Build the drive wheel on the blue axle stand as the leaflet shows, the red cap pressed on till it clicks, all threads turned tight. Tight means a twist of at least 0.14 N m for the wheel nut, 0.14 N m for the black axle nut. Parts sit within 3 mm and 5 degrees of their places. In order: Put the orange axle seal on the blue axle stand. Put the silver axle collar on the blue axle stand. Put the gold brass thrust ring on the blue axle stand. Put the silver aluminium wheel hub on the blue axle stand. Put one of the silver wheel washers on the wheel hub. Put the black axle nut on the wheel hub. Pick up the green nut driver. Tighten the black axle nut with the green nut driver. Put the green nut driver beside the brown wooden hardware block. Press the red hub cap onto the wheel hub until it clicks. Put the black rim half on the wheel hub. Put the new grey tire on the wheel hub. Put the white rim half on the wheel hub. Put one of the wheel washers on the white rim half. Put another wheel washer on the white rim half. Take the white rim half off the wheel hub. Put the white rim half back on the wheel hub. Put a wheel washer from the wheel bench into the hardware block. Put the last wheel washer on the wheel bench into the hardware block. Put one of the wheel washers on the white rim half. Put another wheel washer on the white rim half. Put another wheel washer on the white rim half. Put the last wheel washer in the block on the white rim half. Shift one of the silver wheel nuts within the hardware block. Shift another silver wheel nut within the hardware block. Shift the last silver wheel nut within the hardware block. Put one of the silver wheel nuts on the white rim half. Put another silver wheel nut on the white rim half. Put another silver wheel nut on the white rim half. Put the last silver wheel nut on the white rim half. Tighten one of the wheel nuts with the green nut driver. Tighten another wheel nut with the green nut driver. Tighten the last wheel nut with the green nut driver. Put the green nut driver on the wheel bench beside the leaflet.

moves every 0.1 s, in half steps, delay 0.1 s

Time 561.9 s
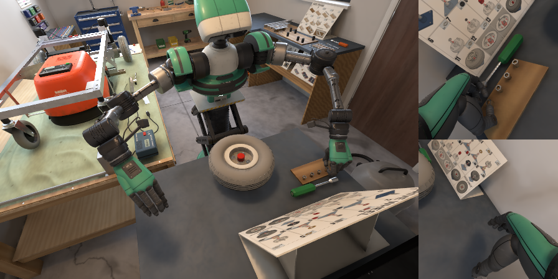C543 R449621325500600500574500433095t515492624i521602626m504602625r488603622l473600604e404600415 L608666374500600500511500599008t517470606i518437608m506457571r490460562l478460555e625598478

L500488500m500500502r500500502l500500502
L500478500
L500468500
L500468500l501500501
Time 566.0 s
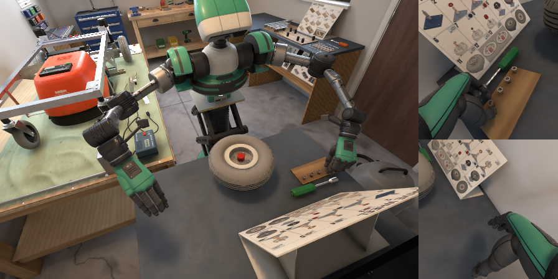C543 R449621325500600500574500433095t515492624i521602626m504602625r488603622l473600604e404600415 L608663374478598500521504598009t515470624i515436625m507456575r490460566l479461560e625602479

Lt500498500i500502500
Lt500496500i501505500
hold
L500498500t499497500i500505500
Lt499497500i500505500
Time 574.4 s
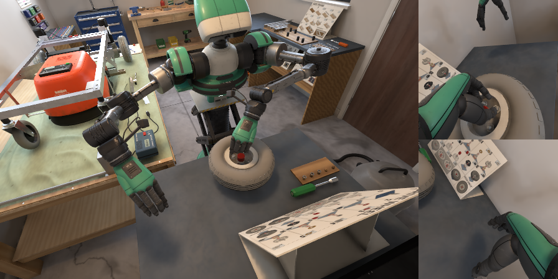C543 R449621325500600500574500433095t515492624i521602626m504602625r488603622l473600604e404600415 L513635380479598505541504591009t515470625i515436626m507456574r490460566l478461559e603585449

hold
L505478498t500501500
L514456498499500497500
L540456494498496495500
L568472491497494492500
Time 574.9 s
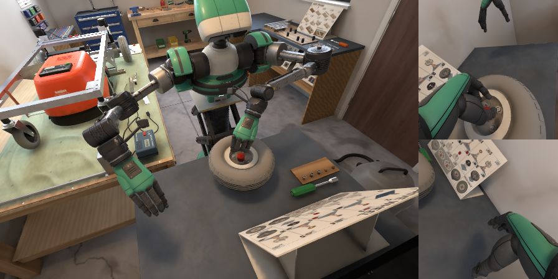C543 R449621325500600500574500433095t515492624i521602626m504602625r488603622l473600604e404600415 L514631379479598505541504591009t515471625i515436626m507456574r490460566l478461559e603583450

L592488486496492489500e531492533
L603496484497490488500e535494540
L608502482495490487500e531494538
L610504483496490485500
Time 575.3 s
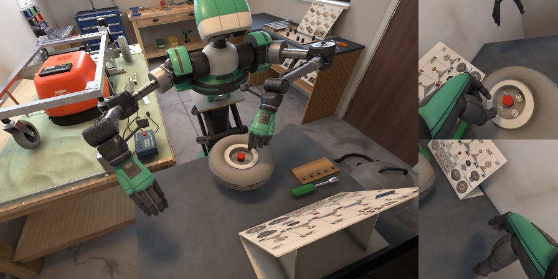C543 R449621325500600500574500433095t515492624i521602626m504602625r488603622l473600604e404600415 L532627376486599501536504593010t515471625i515436626m507456574r490460566l478461559e610581456

L610502483496490485500
L608506482498488486500
L606522483498488486500
L599538483498488486500e517508525
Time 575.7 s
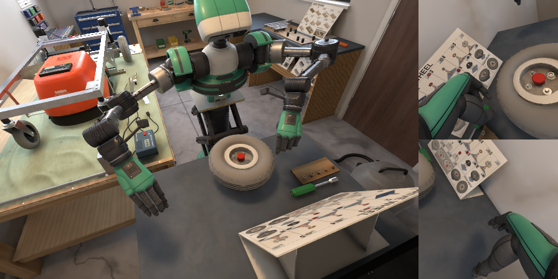C543 R449621325500600500574500433095t515492624i521602626m504602625r488603622l473600604e404600415 L554628371496600497529504596010t515471625i515436626m507456574r490460566l478461559e616582463

L587558486496490485500e513512519
L576572487496490485500
L564586489498490486500
L554588491499490487500
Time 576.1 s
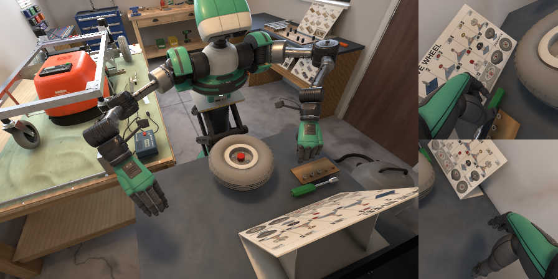C543 R449621325500600500574500433095t515492624i521602626m504602625r488603622l473600604e404600415 L573640367506600494522504597010t515471625i515436626m507456574r490460566l478461559e618585467

L535574496500494491500
L517554497498496495500
L504530500
hold
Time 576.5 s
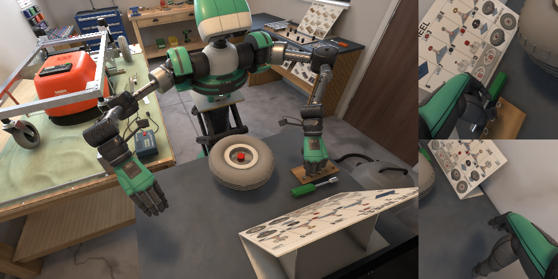C543 R449621325500600500574500433095t515492624i521602626m504602625r488603622l473600604e404600415 L582655365513599494518504598010t515471625i515436626m507456574r490460566l478461559e618591466

hold
hold
L499506497500492500500e496496494
L500514496500484500500e492498488
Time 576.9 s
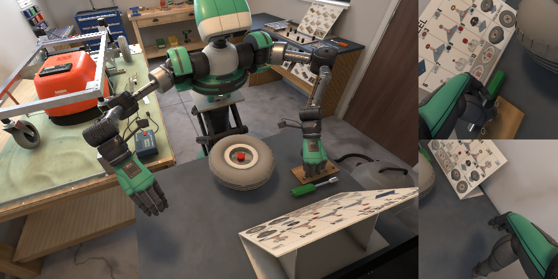C543 R449621325500600500574500433095t515492624i521602626m504602625r488603622l473600604e404600415 L582656366513599494517504598010t515471625i515436626m507456574r490460566l478461559e618592466

L498518495499482502500
L499520497499486502500
L501520498500492500500
L500520500
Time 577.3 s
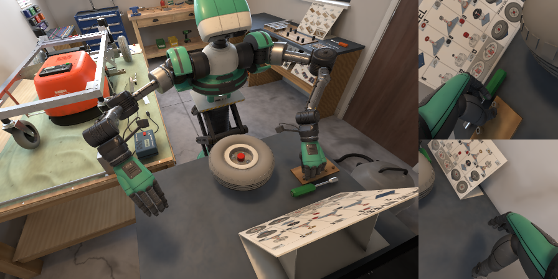C543 R449621325500600500574500433095t515492624i521602626m504602625r488603622l473600604e404600415 L582660365513599495507504600010t515471625i515436626m507456574r490460566l478461559e617592464

L500512500
hold
hold
L497500501
Lt500496500i500505500
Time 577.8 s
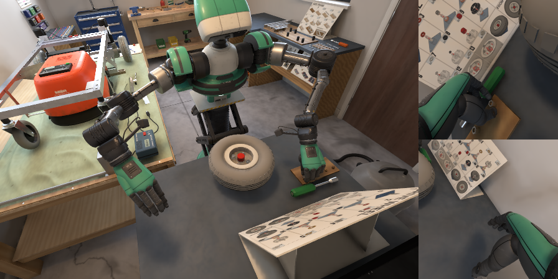C543 R449621325500600500574500433095t515492624i521602626m504602625r488603622l473600604e404600415 L582663365514599495505504600010t515471625i515436626m507456574r490460566l478461559e616594463

Lt500493500i501507500
Li501508500
Lt500494499i501508499
Li501506498m500500499
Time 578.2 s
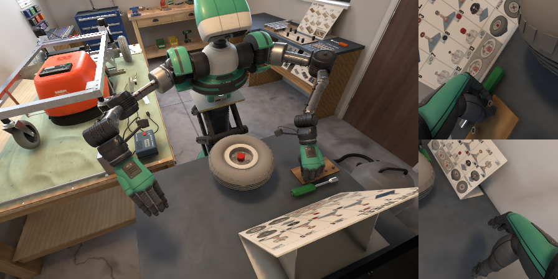C543 R449621325500600500574500433095t515492624i521602626m504602625r488603622l473600604e404600415 L582663365514599495505504600003t515466625i516441627m506456574r490460566l478461559e616594463

Lt500494498m500500497r500500498l500500498
Li501505498r500500497
Lm500500497r500500497l501500497
Lt501495498m500500497r500500497l501499498
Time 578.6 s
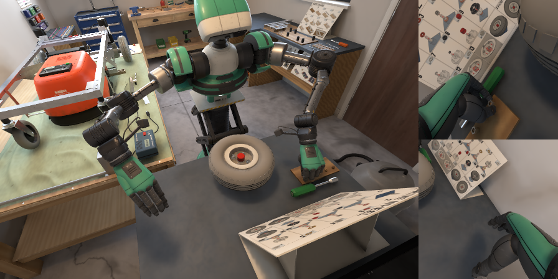C543 R449621325500600500574500433095t515492624i521602626m504602625r488603622l473600604e404600415 L582663365514599495505504600002t515466625i516442626m507456572r490460564l478461558e616594463

hold
hold
Lm500500499r500499499l500500499
hold
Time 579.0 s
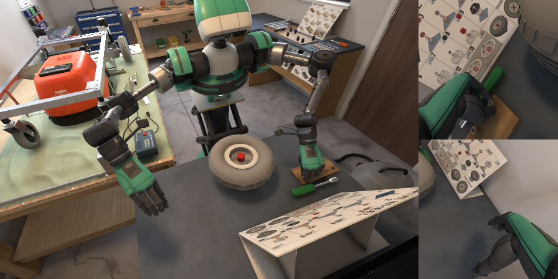C543 R449621325500600500574500433095t515492624i521602626m504602625r488603622l473600604e404600415 L582663365514599495505504600002t515466624i516442626m507456569r490459561l479460555e616594463

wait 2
L502498501
L500496500
L500492500
L499490502
L499486502
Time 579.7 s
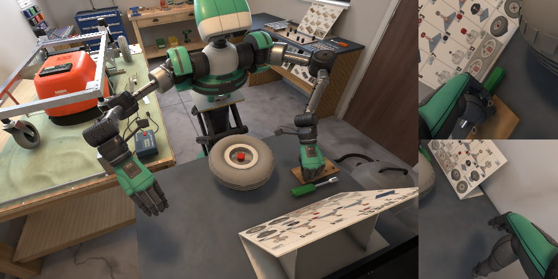C543 R449621325500600500574500433095t515492624i521602626m504602625r488603622l473600604e404600415 L582662365514599495505504600002t515466624i516442626m507456569r490459561l479460555e616593463

L497470501
L493452501
L479436502500506500500
L461428505500510500500e498466499
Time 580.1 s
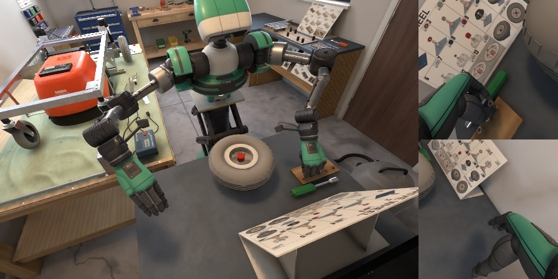C543 R449621325500600500574500433095t515492624i521602626m504602625r488603622l473600604e404600415 L581656365514599495505504600002t515466624i516442626m507456569r490459561l479460555e617591464

L442424507500514500500e492462492
L428424510500516500500e491464491
L416430511500520500500
L411440513500520500500
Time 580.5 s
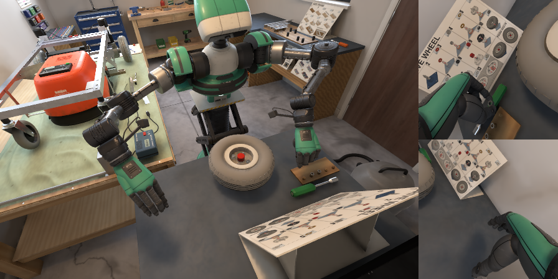C543 R449621325500600500574500433095t515492624i521602626m504602625r488603622l473600604e404600415 L570641366513599493514505599002t515466624i516442626m507456569r490459561l479460555e616584463

L405456513502520501500
L398470512502520501500
L394484512500520500500e466484463
L393494514500518500500e462486461
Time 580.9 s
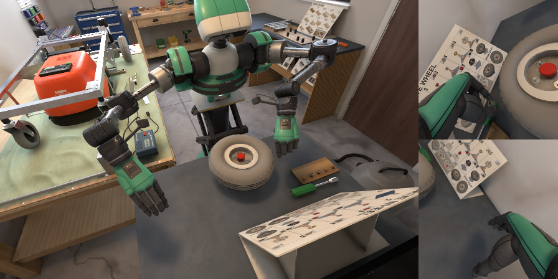C543 R449621325500600500574500433095t515492624i521602626m504602625r488603622l473600604e404600415 L551632370512599492529504596002t515466624i516442626m507456569r490459561l479460555e611581458

L403504512500516500500e465494465
L416516511499514502500e468504468
L446532509499510502500
L472540505
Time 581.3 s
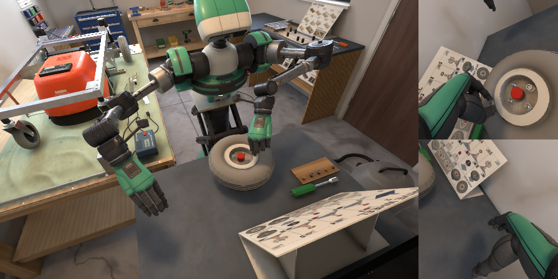C543 R449621325500600500574500433095t515492624i521602626m504602625r488603622l473600604e404600415 L531632373511599491540504592002t515466624i516442626m507456569r490459561l479460555e603579451

L491542500500502500500
L498534499
L500520500
hold
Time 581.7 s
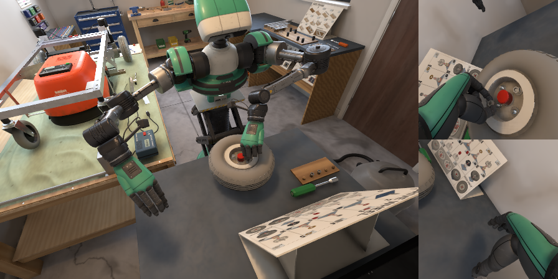C543 R449621325500600500574500433095t515492624i521602626m504602625r488603622l473600604e404600415 L527640373511599490542504591002t515466624i516442626m507456569r490459561l479460555e602583449

hold
hold
L499500502
L498502504
L498504504
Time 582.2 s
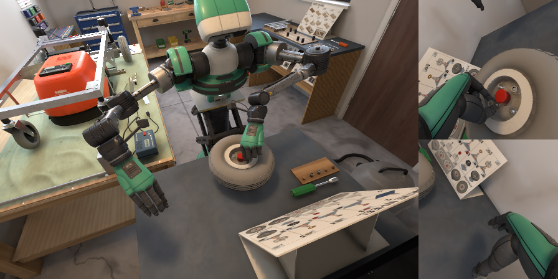C543 R449621325500600500574500433095t515492624i521602626m504602625r488603622l473600604e404600415 L527641374511599490542505591002t515466624i516442626m507456569r490459561l479460555e602583449

L499504502
L500504500
hold
L500502500
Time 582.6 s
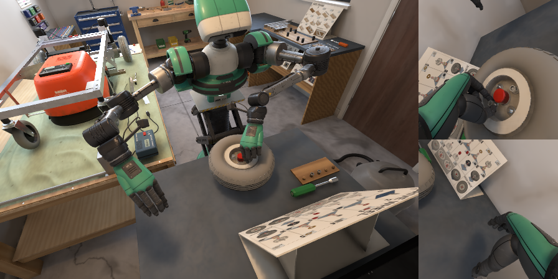C543 R449621325500600500574500433095t515492624i521602626m504602625r488603622l473600604e404600415 L527642374511599490542505591002t515466624i516442626m507456569r490459561l479460555e602584449

L500504500
hold
L499504502
hold
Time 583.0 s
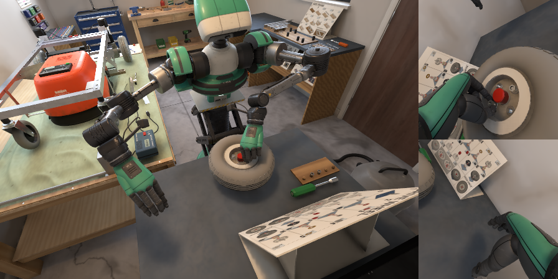C543 R449621325500600500574500433095t515492624i521602626m504602625r488603622l473600604e404600415 L527643374511599490542505591002t515466624i516442626m507456569r490459561l479460555e602584448

L499504502
hold
L502502501
hold
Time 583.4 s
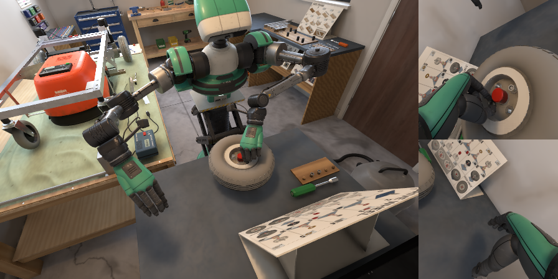C543 R449621325500600500574500433095t515492624i521602626m504602625r488603622l473600604e404600415 L527644374511599490542505591002t515466624i516442626m507456569r490459561l479460555e602584448

hold
hold
hold
hold
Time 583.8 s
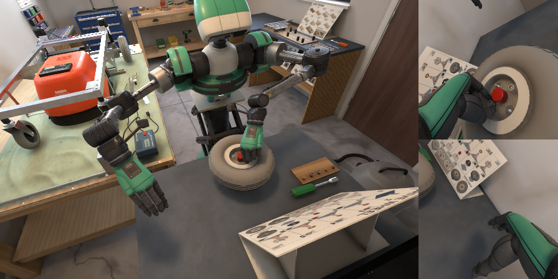C543 R449621325500600500574500433095t515492624i521602626m504602625r488603622l473600604e404600415 L527644374511599490542505591002t515466624i516442626m507456569r490459561l479460555e602585448

L503498499
hold
hold
L502500501
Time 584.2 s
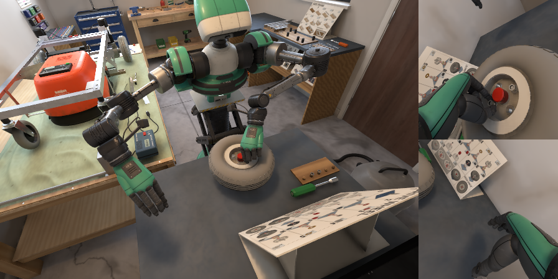C543 R449621325500600500574500433095t515492624i521602626m504602625r488603622l473600604e404600415 L527644374511599490542505591002t516466624i516442626m507456569r490459561l479460555e602585449

L502502501
hold
Lt499496500i501507498
L500500500
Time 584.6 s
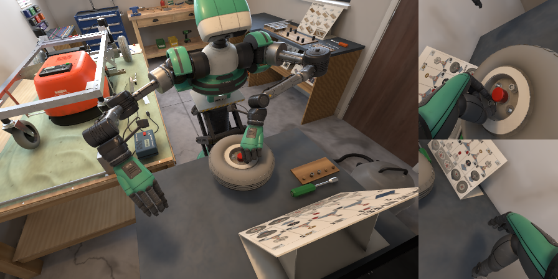C543 R449621325500600500574500433095t515492624i521602626m504602625r488603622l473600604e404600415 L527644374511599490542505591002t516466624i516442626m507456569r490459561l479460555e602585449

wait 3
Lt500498499i500503499
Lt500500499i500499500
Lt500501500
Lt500502500i500498500
Lt500502501i500498500
Lt500503500i500497500
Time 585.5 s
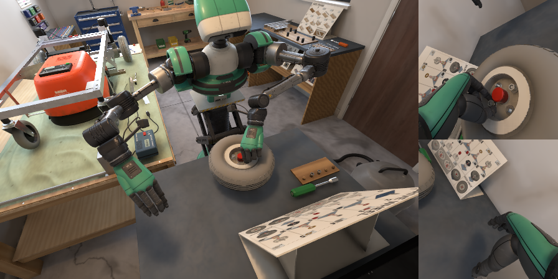C543 R449621325500600500574500433095t515492624i521602626m504602625r488603622l473600604e404600415 L527644374511599490542505591005t516468625i516440626m507456569r490459561l479460555e602585448

Lt500505500i499496500m500500502r500500502l500500502
Lm500501503
Li499499499m500501504
Lt500502499m500500502r500500502l500500502
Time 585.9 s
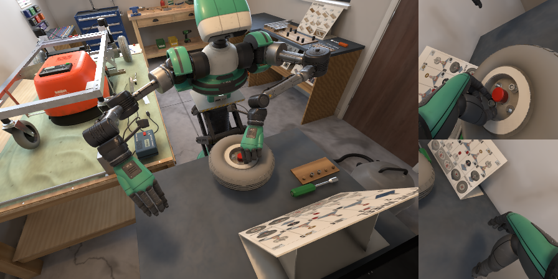C543 R449621325500600500574500433095t515492624i521602626m504602625r488603622l473600604e404600415 L527644374511599490542505591010t515472625i515436626m507457571r490459563l478460557e602585448

Lt499501499m500500502
Lr500500502
L499490502t499500500l500500501
L501478503r500501501
L502464501t500499500r500501501e499480502
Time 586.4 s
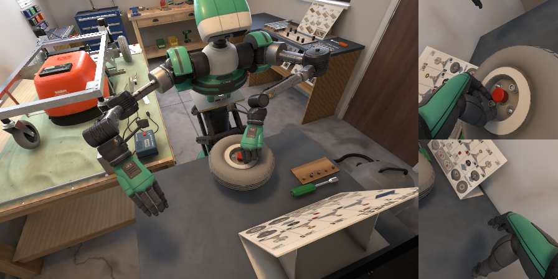C543 R449621325500600500574500433095t515492624i521602626m504602625r488603622l473600604e404600415 L527643374511599490542505591010t515472624i515437625m507457574r490459565l478460559e602585448

L500456500t500498500l501501501e500474504
L500462500
L500478500
hold
